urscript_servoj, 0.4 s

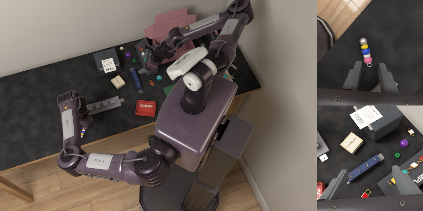R joints 91 90 -122 128 -28 -28 -91, 436 -298 149, 56 12 -82, 32 -94 8, 78. L joints 67 21 -86 70 -76 -24 44, 536 101 56, 10 4 -99, 100 -3 9, 30. Torso joints 860. Base. Camera -70 465 1521, 21 -39 -90, -87 -50 2
servoj([1.5907, 1.5680, -2.1298, 2.2424, -0.4905, -0.4856, -1.5855]) # right
rq_move(73) # right
servoj([1.1675, 0.3656, -1.5021, 1.2211, -1.3194, -0.4239, 0.7666]) # left
rq_move(186) # left
set_torso([0.860])
set_base([0.000, 0.000, 0.0000])

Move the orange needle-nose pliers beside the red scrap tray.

servoj([1.5758, 1.8425, -2.0314, 2.2299, -0.7271, -0.2977, -1.8349]) # right
servoj([1.1814, 0.5108, -1.5396, 1.4381, -1.2178, -0.4750, 0.5273]) # left
set_base([0.000, 0.000, 0.0004])
